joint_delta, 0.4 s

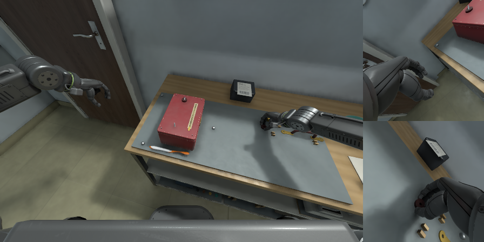R joints 93 77 -121 101 56 -31 46, 507 -412 784, 0 0 -100, 100 -1 0, 19, tips 13 22 104, 20 53 105, 5 54 105, -8 33 51, -17 33 46. L joints 100 76 -99 109 83 -54 16, 521 319 944, 0 0 -100, -94 35 0, 36, tips 13 -15 104, 20 -63 106, 5 -63 105, -8 -34 55, -18 -32 50. Torso joints 648. Base. Head 0 52. Camera 128 0 1311, 61 0 -79, 0 -100 0

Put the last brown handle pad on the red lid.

R524514511520530470466486t501510497i499494498m500495498r500501497l500501497 L500501500500500500500501t500500500m500501500r500500500l501500499 B500500500
